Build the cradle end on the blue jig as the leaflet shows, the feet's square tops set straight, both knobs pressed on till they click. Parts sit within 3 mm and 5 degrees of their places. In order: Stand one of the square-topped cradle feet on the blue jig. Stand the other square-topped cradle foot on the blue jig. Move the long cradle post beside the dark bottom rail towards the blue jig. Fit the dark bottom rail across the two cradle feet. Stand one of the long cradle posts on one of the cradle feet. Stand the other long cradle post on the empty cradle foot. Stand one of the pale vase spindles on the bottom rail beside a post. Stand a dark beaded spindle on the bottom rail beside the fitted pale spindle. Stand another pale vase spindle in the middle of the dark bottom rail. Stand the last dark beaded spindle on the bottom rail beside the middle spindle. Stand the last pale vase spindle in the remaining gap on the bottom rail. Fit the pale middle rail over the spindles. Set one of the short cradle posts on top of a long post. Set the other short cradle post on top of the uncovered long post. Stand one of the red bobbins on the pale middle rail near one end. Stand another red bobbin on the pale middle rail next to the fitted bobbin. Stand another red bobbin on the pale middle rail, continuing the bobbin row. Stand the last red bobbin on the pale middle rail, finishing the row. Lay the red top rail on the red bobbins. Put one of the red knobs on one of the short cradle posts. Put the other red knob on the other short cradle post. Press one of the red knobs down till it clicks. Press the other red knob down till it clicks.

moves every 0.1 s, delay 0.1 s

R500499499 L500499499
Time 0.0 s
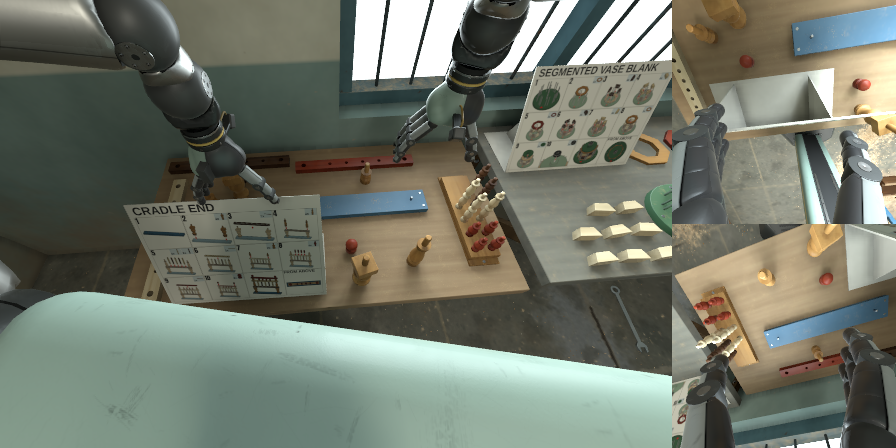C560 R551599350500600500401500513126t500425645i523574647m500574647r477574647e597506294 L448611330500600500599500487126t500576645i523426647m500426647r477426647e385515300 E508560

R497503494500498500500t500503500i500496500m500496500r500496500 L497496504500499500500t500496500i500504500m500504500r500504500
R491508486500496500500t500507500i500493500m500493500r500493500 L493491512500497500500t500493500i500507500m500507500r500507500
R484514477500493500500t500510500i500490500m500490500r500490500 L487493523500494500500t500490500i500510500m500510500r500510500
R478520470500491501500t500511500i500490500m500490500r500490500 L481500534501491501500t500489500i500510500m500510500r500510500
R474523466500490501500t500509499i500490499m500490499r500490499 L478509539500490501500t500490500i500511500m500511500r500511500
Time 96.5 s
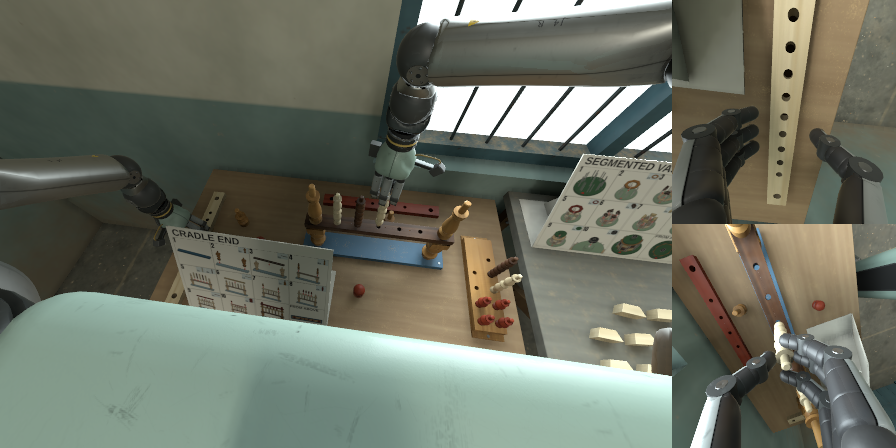C560 R531627342497599490462489408017t500483645i523504643m500518646r477501642e589529308 L380690345503600499401503513058t500539645i523463646m500463647r477464647e373564294 E508560

hold
hold
R502504498501500500500
R502508497
R502510497501500500500
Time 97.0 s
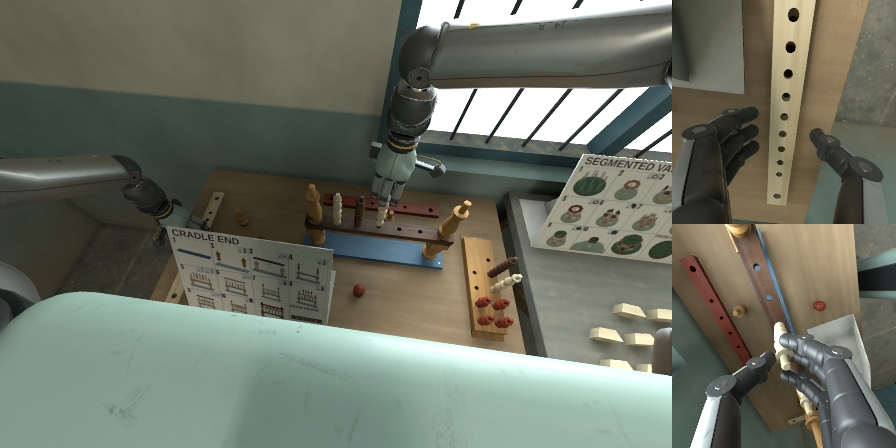C560 R531628342498599490462490408017t500483645i523504643m500518646r477501642e589529308 L380690345503600499401503513058t500539645i523463646m500463647r477464647e373564294 E508560

R502509499e497503502
R501510499
R501511498
R501508498
hold
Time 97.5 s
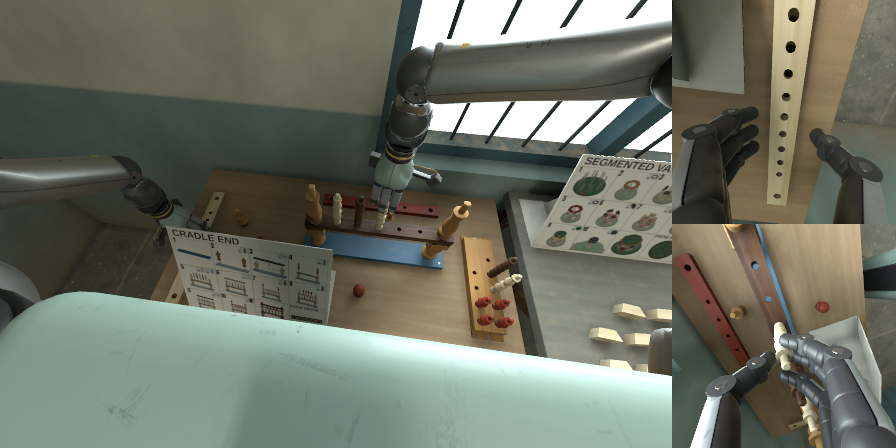C560 R531634342498600491462491408017t500483645i523504643m500518646r477501642e589532309 L380690345503600499401503513058t500539645i523463646m500463647r477464647e373564294 E508560

hold
Rt500499500i500497499m500494498
R501499499i500499500m500498500
Ri500501500m500501500
Rr500501500
Rt500500499i500503500m500501500r500502500
Rt500499500i500503500m500501500
Rt500497500i500504501m500503500r500504501
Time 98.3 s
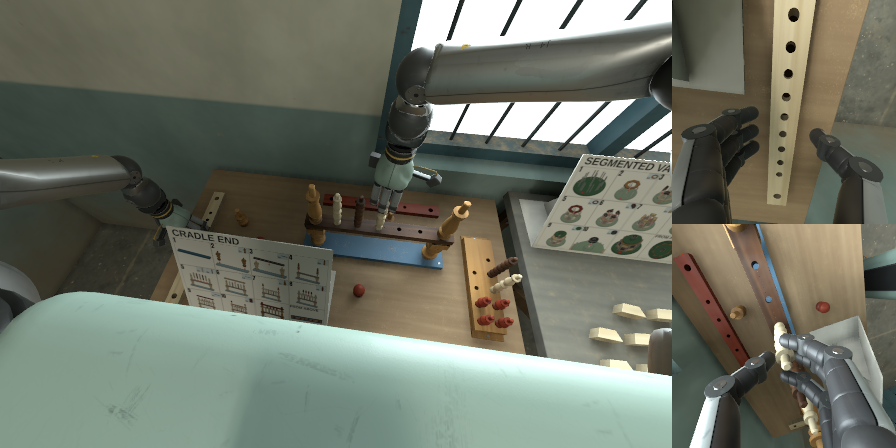C560 R531634342498600491462491408020t500482645i523505643m500520647r477502642e589532309 L380690345503600499401503513058t500539645i523463646m500463647r477464647e373564294 E508560

R501498498t500493500i500511502m500507500r500511502
R501489498t500490500i500517502m500509499r500519503
R502478497t500490500i500518502m500509500r500521503
R508474489500504501500t500494500i500513502
R516475479500508500500i500508501m500502500r500509501
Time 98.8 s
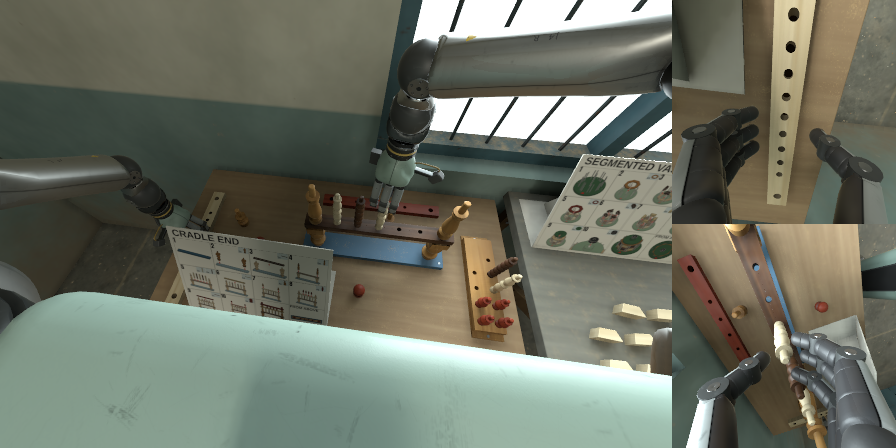C560 R531630341498600491462491408036t500473645i523520645m500528646r477518645e590530308 L380690345503600499401503513058t500539645i523463646m500463647r477464647e373564294 E508560

R527487470500511500500i500504501m500499500r500505501
R534499466500514500500m500498500
R540506468500515500500m500498500e541505475
R543507472500515500500e539504472
R545507478500515500500
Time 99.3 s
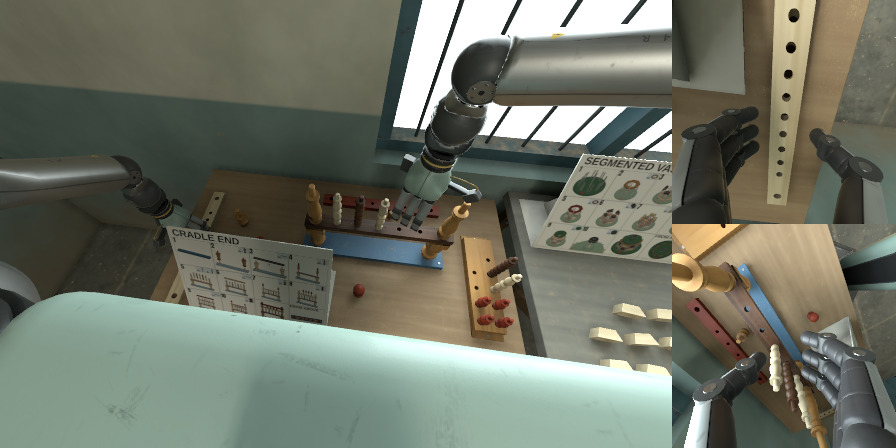C560 R546625327495600493443491419040t500471645i523528647m500529647r477527646e609528297 L380690345503600499401503513058t500539645i523463646m500463647r477464647e373564294 E508560

R548507483500515500500
R549509488500514500500
R549512492500514499500
R548516495500514499500
R547519498500514500500e519511474
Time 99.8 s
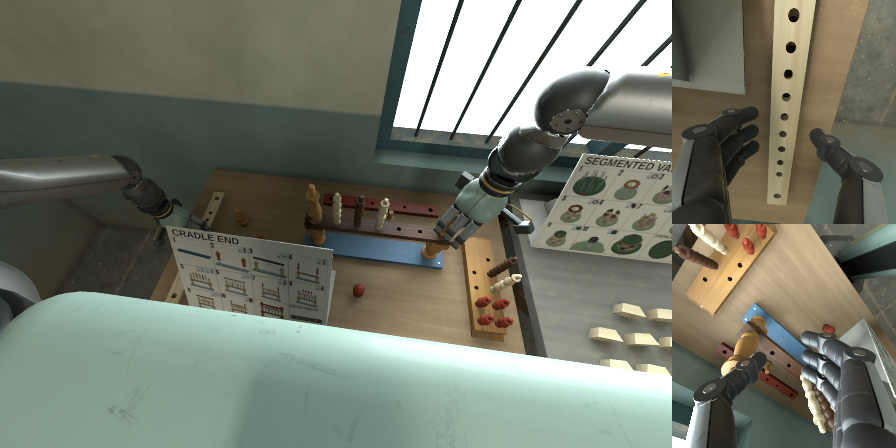C560 R571630320494600494423492437040t500471645i523528647m500528647r477528646e629533279 L380690346503600499401503513058t500539645i523463646m500463647r477464647e372564294 E508560

R547520500500514500500
R547519500500514499500
R547519500501514499500
R547520500501514499500
R547519499500514499500
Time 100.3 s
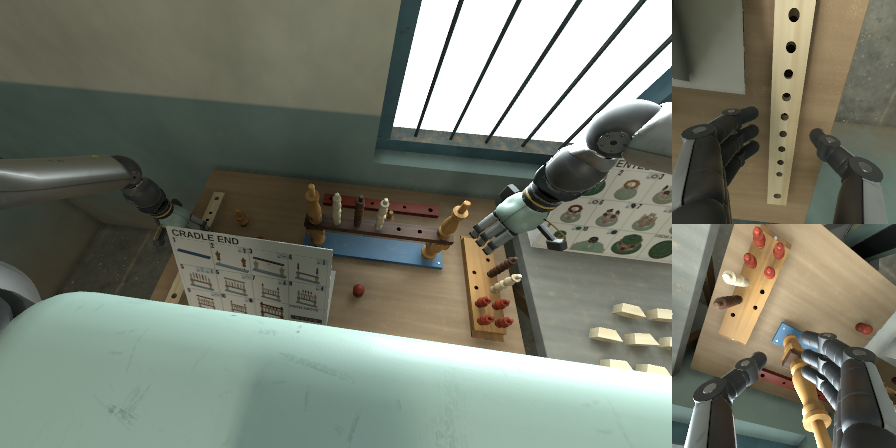C560 R596641320493600496409492460040t500471645i523528647m500528647r477528646e638540265 L380690346503600499401503513058t500539645i523463646m500463647r477464647e372564294 E508560

R546519498500513499500
R544519496501513499500e505506487
R538519494501512500500e505509487
R527518495501508500500e502512493
R515517496500504499500e502512499
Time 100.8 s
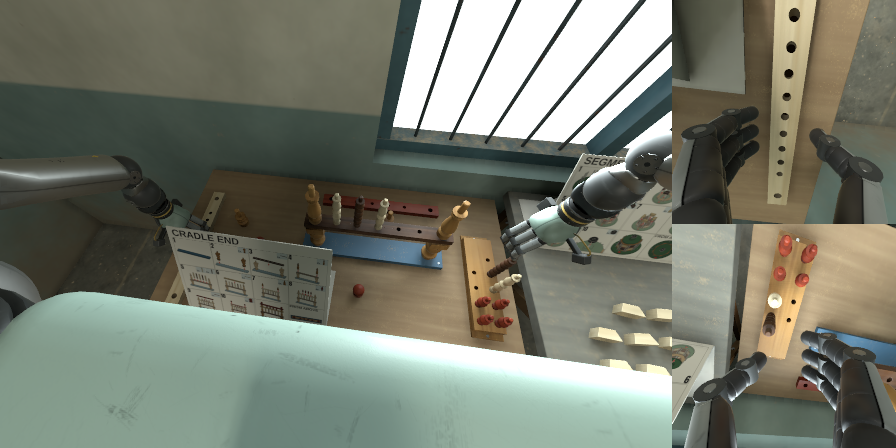C560 R620651319493600498402493483040t500471645i523528647m500528647r477528646e642546256 L380690346503600499401503513058t500539645i523463646m500463647r477464647e372564294 E508560

R506510499500502499500e500507503
Re500503503
hold
hold
hold
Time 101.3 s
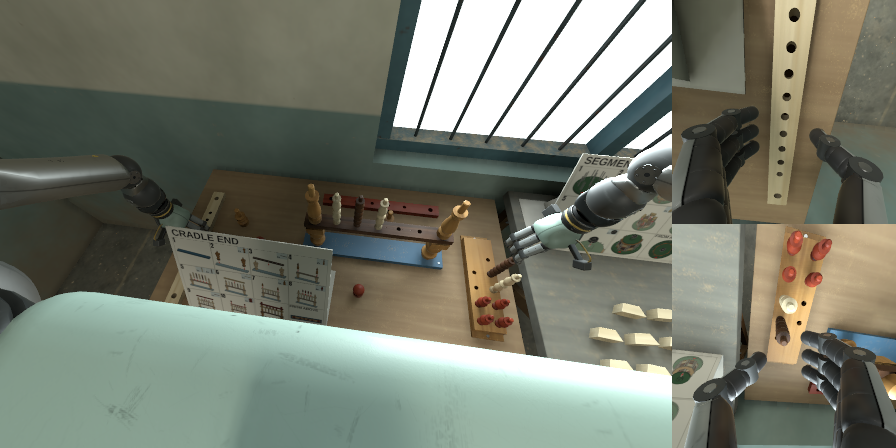C560 R624656318493600498401493487040t500471645i523528647m500528647r477528646e642549255 L380690346503600499401503513058t500539645i523463646m500463647r477464647e372564294 E508560

hold
R499499499
hold
R499499499
hold
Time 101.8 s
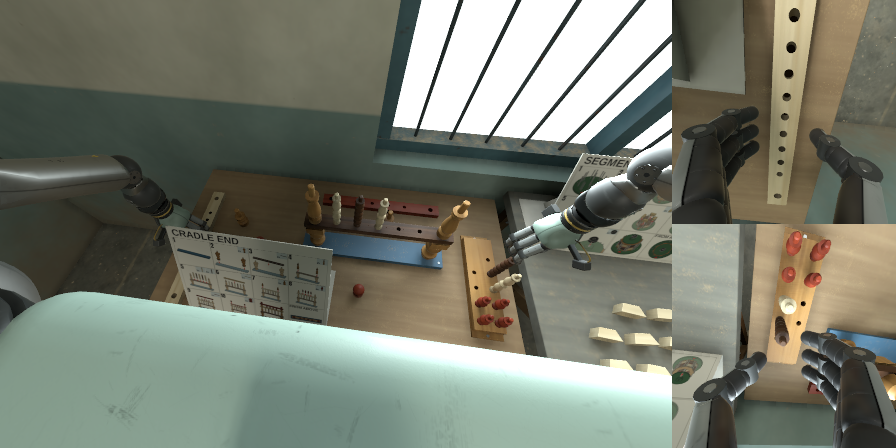C560 R624656318493600498401493487040t500471645i523528647m500528647r477528646e642549256 L379690346503600499401503513058t500539645i523463646m500463647r477464647e372564294 E508560

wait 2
R500508498t500501500i500499500m500499500r500499500
R501516497
R501520497
R500521498501500500500
R500519499
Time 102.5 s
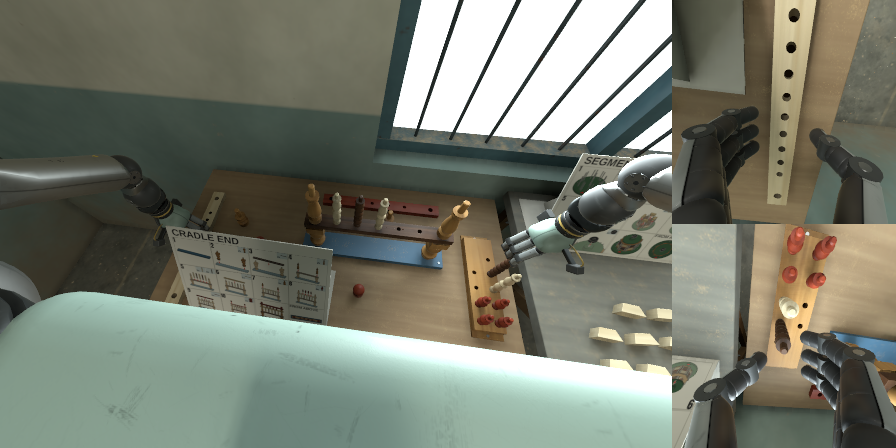C560 R624662317493600498401493487038t500471645i523527647m500528647r477527646e642551257 L379690346503600499401503513058t500539645i523463646m500463647r477464647e372564294 E508560

R500515499
R500508499
hold
hold
hold
Rt500508500i500496501m500496501r500496501
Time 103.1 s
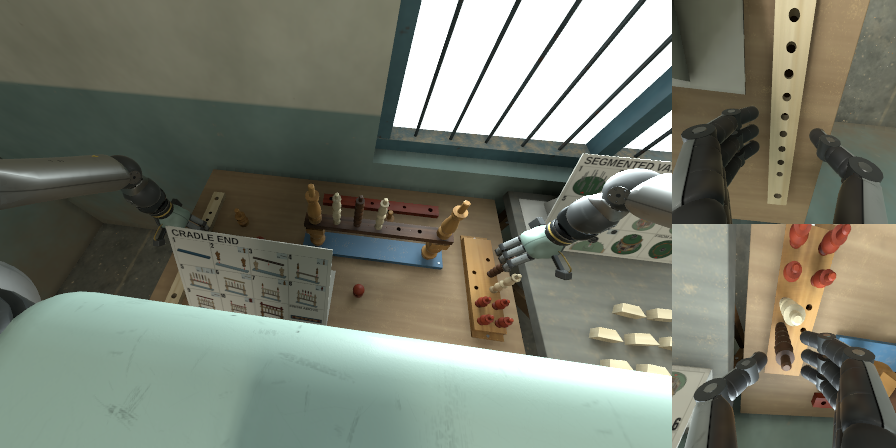C560 R624669317493600499401493487038t500471645i523527647m500527647r477527646e641554259 L379690346503600499401503513058t500539645i523463646m500463647r477464647e372564294 E508560

Ri500493499m500493499r500494499
Rt500508500i500493499m500493499r500493499
Rt500506500i500492498m500492498r500493498
Ri500493499m500493499r500494499
Rt500503500i500494499m500494499r500494499
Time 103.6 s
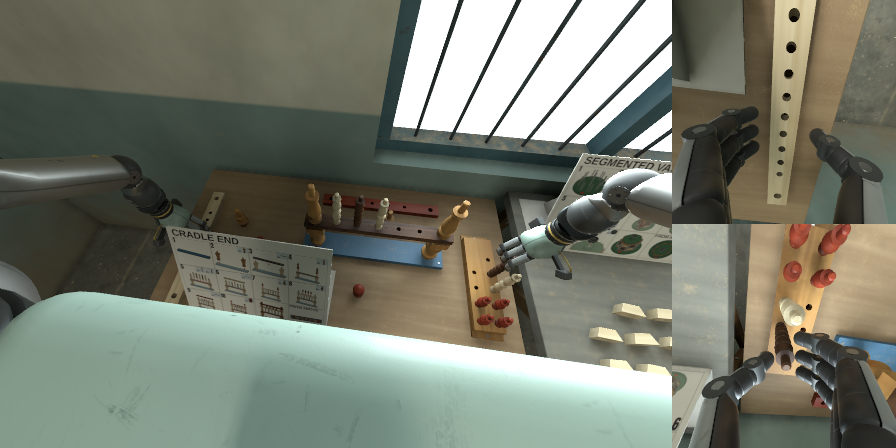C560 R624669317493600499401493487022t500480645i523519646m500519646r477519645e641554259 L379690346503600499401503513058t500539645i523463646m500463647r477464647e372564294 E508560

Ri500494499m500494499r500494499
Rt500504500i500494499m500494499r500494499
Rt500505499i500494499m500494499r500494499
Rt500507499i500494499r500494499
Rt500507498i500494498r500494499
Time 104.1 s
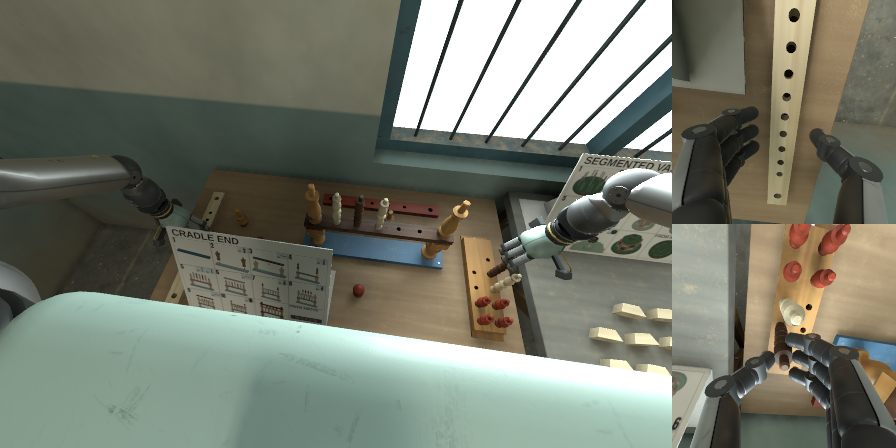C560 R624669317493600499401493487018t500481645i523510644m500517646r477511644e641554259 L379690346503600499401503513058t500539645i523463646m500463647r477464647e372564294 E508560

Rt500508497i500494498r500494499
R500498499i500494498r500494499
R500488499e501493501
R498476500500499500500
R488467502500496500500
